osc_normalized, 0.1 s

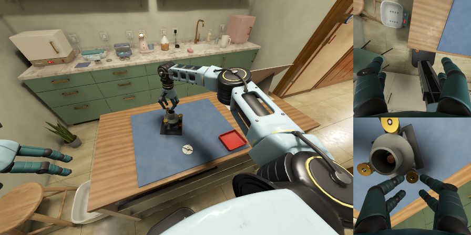R 613 -251 118, 0 0 -100, 78 63 1, 29, tips 19 -23 131, 19 23 131, -19 22 131, -19 -22 131. L 352 213 296, 0 0 -100, 0 -100 0, 112, tips 19 66 131, 19 -66 131, -19 -66 131, -19 66 131. Base. Head -28 47. Camera 125 -38 584, 60 -33 -73, -47 -88 0

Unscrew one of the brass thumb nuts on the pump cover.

[0.002, 0.000, 0.003, 0.000, 0.000, 0.000, 0.48, 0.000, 0.000, 0.000, 0.000, 0.000, 0.000, 0.000, 0.000, 0.000, 0.000, 0.000, 0.000, 0.000, 0.000, 0.000, 0.000, 0.000, 0.000, -1.00, 0.000, 0.000, 0.000, 0.000, 0.000, 0.000, 0.000, 0.000, 0.000, 0.000, 0.000, 0.000, 0.000, 0.000, 0.000, 0.000, 0.000]
